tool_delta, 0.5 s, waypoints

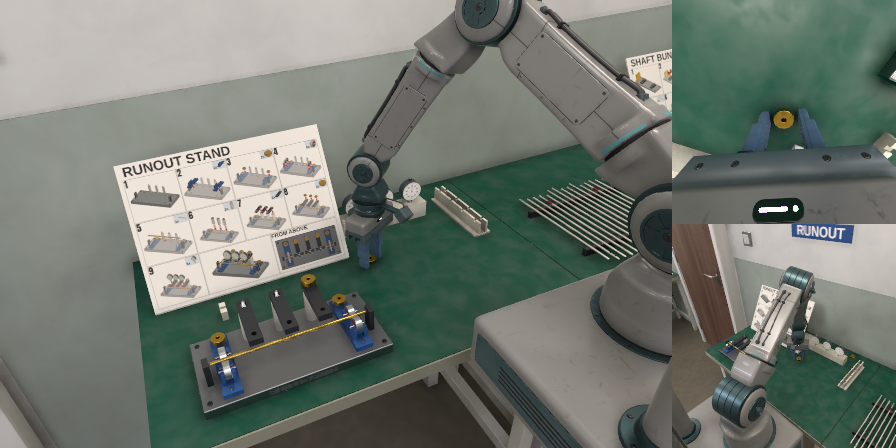R 37 651 858, -1 100 1, -61 0 -79, 36. Base. Camera 668, -3 55 84, 100 6 0

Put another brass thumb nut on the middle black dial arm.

R499501493500500499465 B500500500
